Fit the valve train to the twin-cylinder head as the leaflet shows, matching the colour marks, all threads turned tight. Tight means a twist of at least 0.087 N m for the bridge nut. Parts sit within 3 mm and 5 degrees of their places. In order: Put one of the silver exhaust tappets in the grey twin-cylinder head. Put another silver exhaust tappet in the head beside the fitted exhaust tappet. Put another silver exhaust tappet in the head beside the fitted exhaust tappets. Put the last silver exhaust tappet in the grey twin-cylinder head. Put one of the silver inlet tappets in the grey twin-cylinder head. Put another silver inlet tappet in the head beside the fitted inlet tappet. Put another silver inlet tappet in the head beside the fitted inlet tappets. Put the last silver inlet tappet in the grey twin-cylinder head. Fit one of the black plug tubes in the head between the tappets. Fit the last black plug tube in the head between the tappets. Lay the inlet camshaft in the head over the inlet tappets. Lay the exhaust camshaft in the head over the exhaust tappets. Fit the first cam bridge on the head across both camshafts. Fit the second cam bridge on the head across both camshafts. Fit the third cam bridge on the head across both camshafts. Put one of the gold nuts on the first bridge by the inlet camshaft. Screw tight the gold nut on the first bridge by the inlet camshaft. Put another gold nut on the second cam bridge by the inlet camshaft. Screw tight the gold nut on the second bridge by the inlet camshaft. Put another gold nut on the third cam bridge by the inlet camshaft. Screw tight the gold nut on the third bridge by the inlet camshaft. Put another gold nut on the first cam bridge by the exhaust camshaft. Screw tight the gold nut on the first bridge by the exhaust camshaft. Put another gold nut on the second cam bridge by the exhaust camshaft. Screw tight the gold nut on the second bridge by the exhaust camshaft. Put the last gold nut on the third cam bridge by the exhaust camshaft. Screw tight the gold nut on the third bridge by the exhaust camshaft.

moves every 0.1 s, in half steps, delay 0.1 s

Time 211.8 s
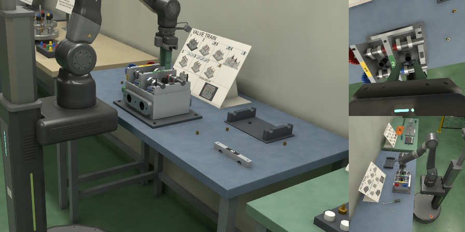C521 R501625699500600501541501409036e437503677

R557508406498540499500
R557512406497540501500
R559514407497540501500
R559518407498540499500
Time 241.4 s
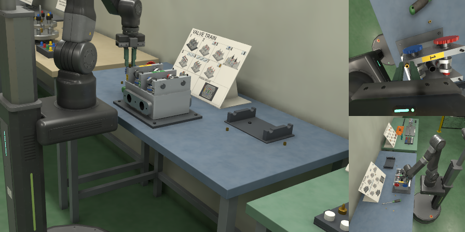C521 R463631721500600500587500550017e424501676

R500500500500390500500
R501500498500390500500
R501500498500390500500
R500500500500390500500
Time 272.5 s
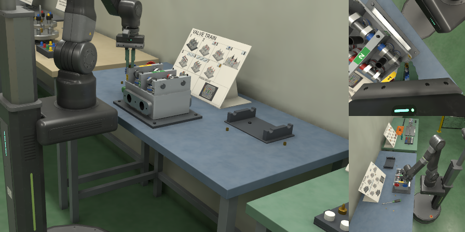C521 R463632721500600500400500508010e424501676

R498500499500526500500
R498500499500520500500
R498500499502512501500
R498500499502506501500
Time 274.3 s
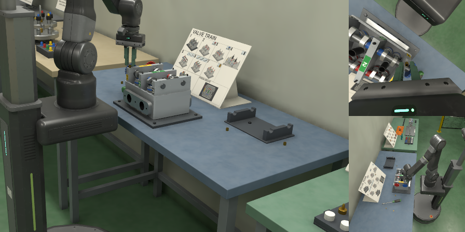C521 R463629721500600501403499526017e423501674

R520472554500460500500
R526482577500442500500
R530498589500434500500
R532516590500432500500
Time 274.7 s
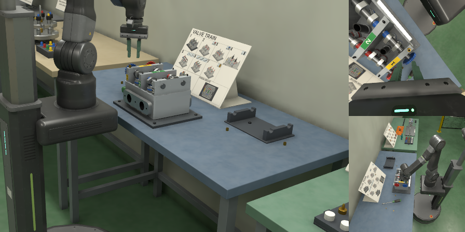C521 R467623734500600500400500491026e427502683

R531536587500434500500
R528552578501440498500
R522568565501450498500
R518580553502460501500
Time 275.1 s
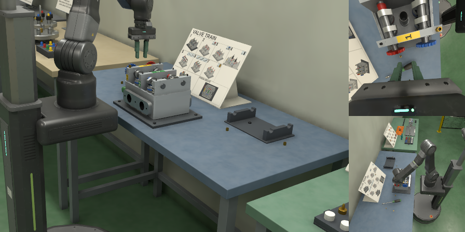C521 R474632752500600499415500447026e435509703

R514590538502470501500
R510594525501480498500
R504590512501488498500
R501580506503494499500
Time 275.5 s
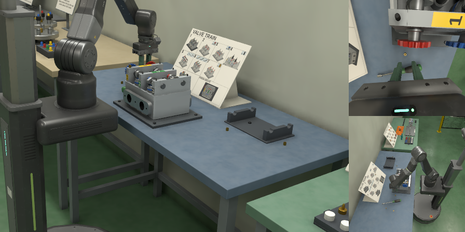C521 R476652760500600499428499431026e442520721

R500556500
R499532497500500500500
R501514496
R499506497
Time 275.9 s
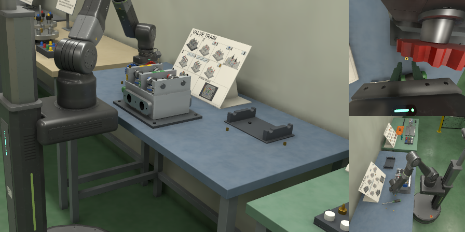C521 R477662761500600500429500429026e444524726

hold
hold
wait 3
R501496496
hold
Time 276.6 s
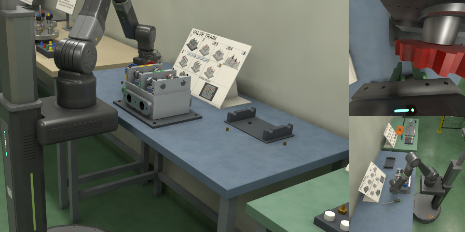C521 R477663761500600499429500430026e445525727

R498498496
hold
hold
R501506498500516500500
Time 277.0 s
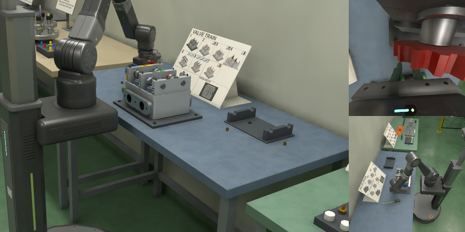C521 R476663761500600499429500430026e445524727

R501514498501536498500
R501522498501558498500
R498524499502572501500
R500526500502556501500
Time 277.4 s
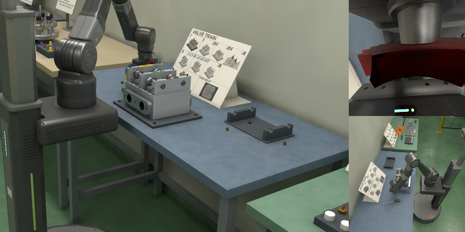C521 R477667761500600500410500456026e446527730

R501528498500532500500
R499528497
R499524497501504498481
R499514497
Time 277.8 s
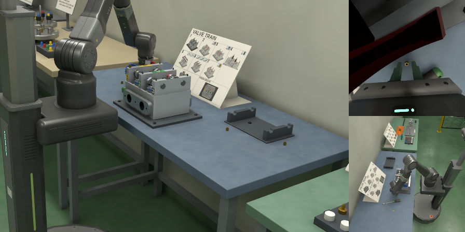C521 R477673761500600500403500476026e448531734

hold
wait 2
R499498497
R499498497500500500497
hold
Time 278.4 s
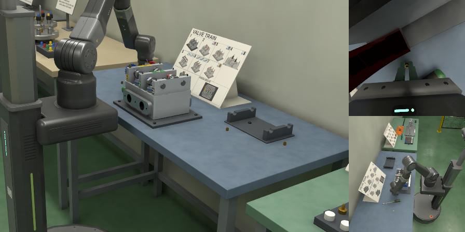C521 R477674761500600500403500477009e448532734

hold
R499484497
R498466496500498500500
R496440495500492500500
R494418491500484500500
R487404484500468500500
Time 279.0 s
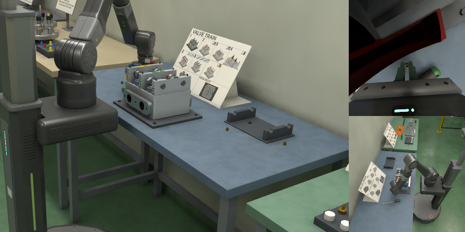C521 R476665761500600500404500472009e444524726

R479400477500450500500
R475404469500434500500
R473414465500422500500
R474426464499416502500
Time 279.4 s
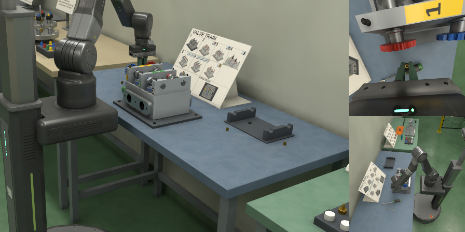C521 R472644755501600501423501436009e435511708

R475438462499414502500
R478448461499414502500
R479454462500414500500
R481460464500414500500
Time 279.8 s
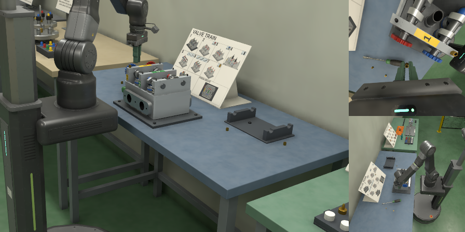C521 R467631748500600501476501403009e429505693

R484464463500414500500
R486468462498414499500
R489472462498414499500
R491474463499412502500
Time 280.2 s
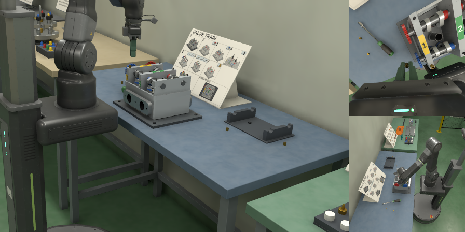C521 R463624740500600501540500408009e425502682

R494476462499412502500
R495480463500414500500
R498482463500414500500
R501484462500412500500
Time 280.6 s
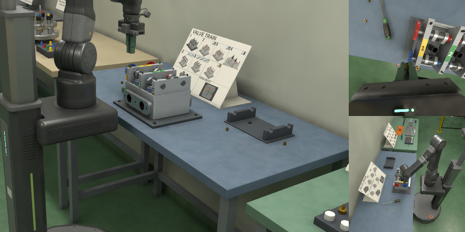C521 R462619732500600500587501451009e422501672

R503486463498412499500
R504488462498414499500
R507488464500414500500
R510490463500412500500
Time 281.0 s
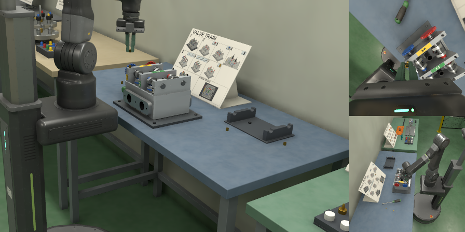C521 R463616724500600500599500514009e419500665

R513494463500412500500
R514496464498412499500
R516498465498412499500
R519500464500412500500
